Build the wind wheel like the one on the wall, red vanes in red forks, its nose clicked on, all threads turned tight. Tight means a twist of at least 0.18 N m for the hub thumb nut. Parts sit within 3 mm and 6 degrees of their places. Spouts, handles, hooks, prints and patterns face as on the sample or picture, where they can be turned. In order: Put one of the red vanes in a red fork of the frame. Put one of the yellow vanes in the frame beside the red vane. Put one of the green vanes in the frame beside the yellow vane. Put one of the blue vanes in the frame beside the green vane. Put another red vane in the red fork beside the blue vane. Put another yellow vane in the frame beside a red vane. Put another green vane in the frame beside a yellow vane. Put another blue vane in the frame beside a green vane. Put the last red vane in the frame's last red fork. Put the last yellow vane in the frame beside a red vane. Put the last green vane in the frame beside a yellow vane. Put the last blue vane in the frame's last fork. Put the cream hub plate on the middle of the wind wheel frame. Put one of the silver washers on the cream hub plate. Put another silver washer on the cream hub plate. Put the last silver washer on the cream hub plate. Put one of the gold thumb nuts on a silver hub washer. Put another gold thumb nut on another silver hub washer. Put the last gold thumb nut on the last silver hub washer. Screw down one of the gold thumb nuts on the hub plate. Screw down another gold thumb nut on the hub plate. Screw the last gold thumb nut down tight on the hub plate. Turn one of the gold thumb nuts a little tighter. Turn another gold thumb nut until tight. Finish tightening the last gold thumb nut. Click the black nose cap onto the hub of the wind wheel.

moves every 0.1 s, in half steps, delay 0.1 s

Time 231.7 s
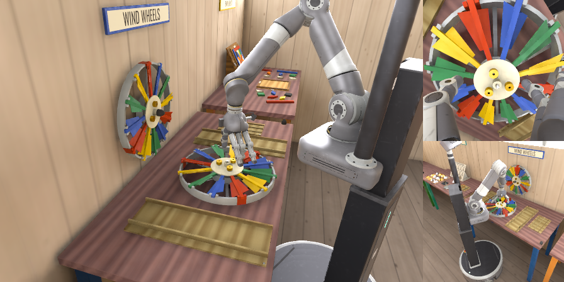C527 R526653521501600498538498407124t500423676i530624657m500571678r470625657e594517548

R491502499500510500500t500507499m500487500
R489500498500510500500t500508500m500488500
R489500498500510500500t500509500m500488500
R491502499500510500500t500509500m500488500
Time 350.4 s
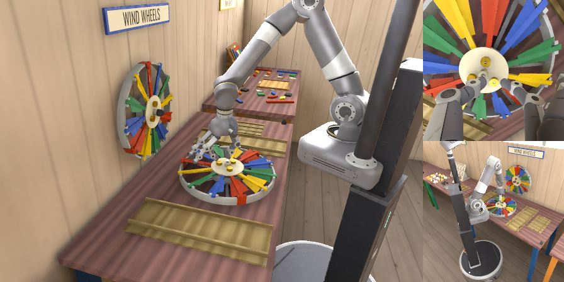C527 R514653514499600500409499459028t500473675i530624657m500525678r470625657e582513529

R476502518500424500500
R477506519500426500500
R477512519500430500500
R480524514500444500500
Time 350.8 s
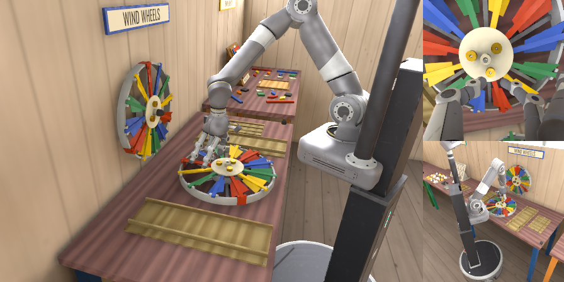C527 R509654518500600500447500415028t500473675i530624657m500525678r470625657e580518537

R487530511500460500500
R493528505500478500500
R499522502
R501512498
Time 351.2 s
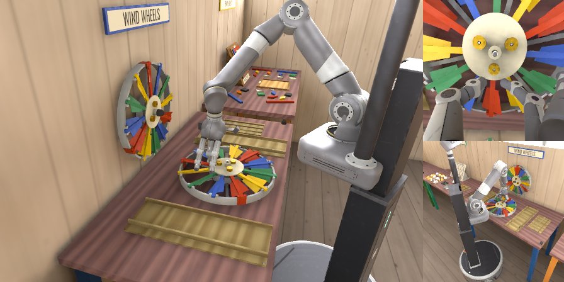C527 R506660520500600500471500404028t500473675i530624657m500525678r470625657e576524542

R501504498
hold
hold
hold
R508500498500476500500t500498500m500502500
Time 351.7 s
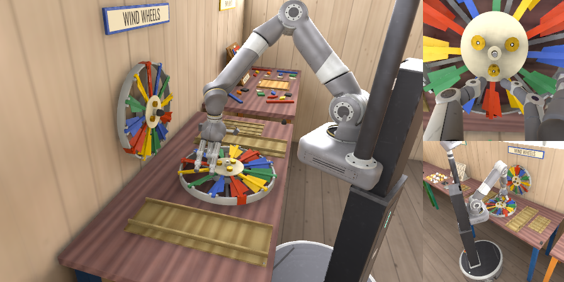C527 R506661520500600500470500405028t500473675i530624657m500525678r470625657e575525542

R515500497498452499500
R521502496498436499500
R522502494497428501500t500503500m500496500
R520502493497434501500
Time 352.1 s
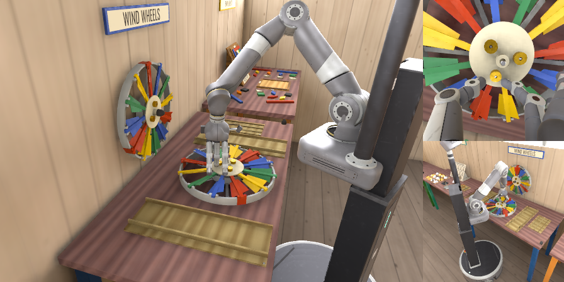C527 R510662519500600499516499401031t500472675i530624657m500526678r470625657e578525546

R516502496498448499500
R508504498498470499500t500504500m500496500
R503502499498494499500m500496500
R501502498500516500500m500501500
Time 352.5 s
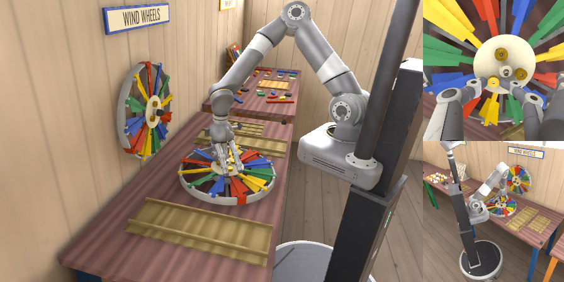C527 R512662518501600498541498409024t500475675i530624657m500522678r470625657e579526548

R501504498500532500500t500504499i500500501m500492498r500499501e497498498
R503504499498544499500t500515495i500497503m500475490r500495505
R502504501498552499500t500525489i500493506m500462480r500493506
R502502501500556500500t500528487i500493506m500459477r500493506
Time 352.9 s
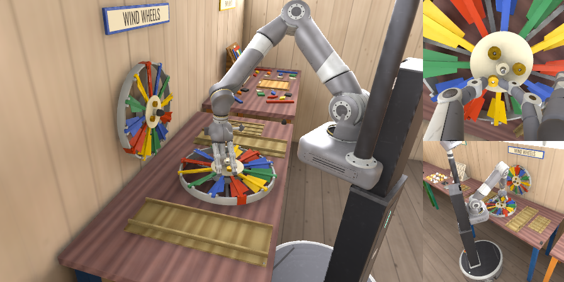C527 R512662518500600498516498401019t500477675i530623658m500519677r470622659e579525547

R502502501500556500500t500528487i500492506m500458476r500492506
R500502500498550499500i500492506r500492506
R503502499498540499500i500492506m500458477r500492506
R503502499498524499500i500492505r500492505
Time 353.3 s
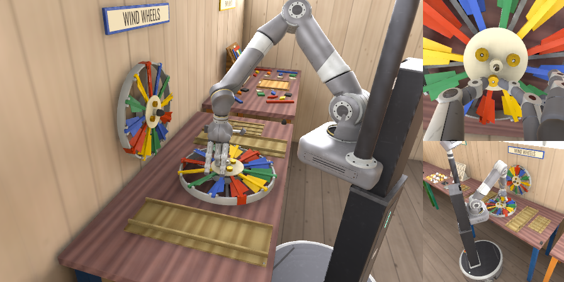C527 R512662518499600498476498403017t500478675i530612667m500519677r470612667e578523543

Ri500492505r500492505
Ri500492505
Ri500492505r500494503
hold
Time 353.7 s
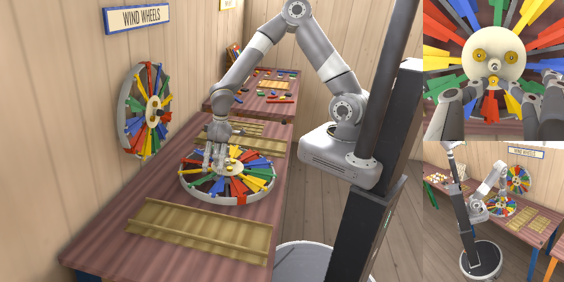C527 R512662518499600497473497404017t500478675i530604672m500519677r470604672e578523543

Ri500496502r500495502
R506502497500506500500r500495502
R506502497500522500500
R505502499501540498500i500498500r500496502
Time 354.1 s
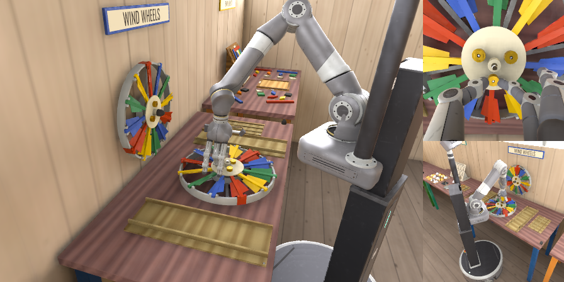C527 R512662518498600498470497405017t500478675i530598675m500519677r470598675e578522543

R506502497499548497500
R506502497498546499500i500497501
R506502497500530500500
hold
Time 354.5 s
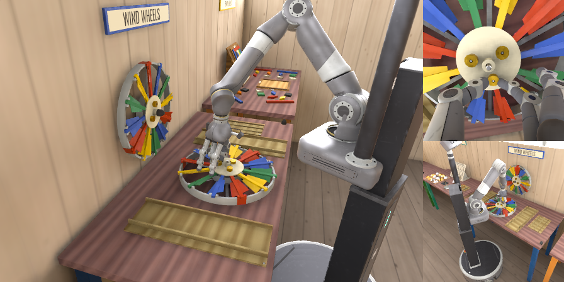C527 R512662519498600498442497419017t500478675i530596676m500519677r470595676e578521539

hold
hold
hold
R505502496498522499500
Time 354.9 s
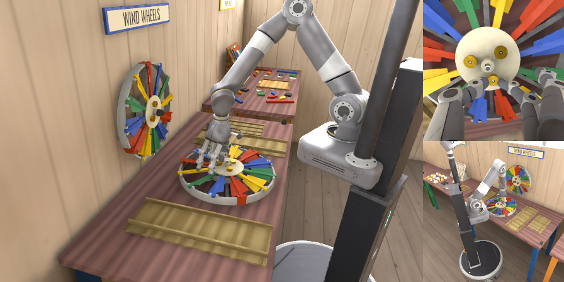C527 R512662519498600499440498420017t500478675i530595676m500518677r470594677e577520539

R505502496498542499500
R506502494498548499500
R506502494500546500500
R504502493500528500500
